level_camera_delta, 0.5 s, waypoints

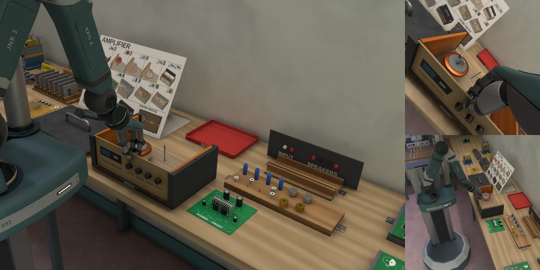R -170 614 995, 2 100 -6, 51 3 86, 0, tips 15 39 125, 21 55 125, 5 54 125. Base. Camera 722, 2 48 88, 100 -5 0

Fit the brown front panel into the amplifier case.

R500500499500500500521t500490500i500510500m500511500 B500500500
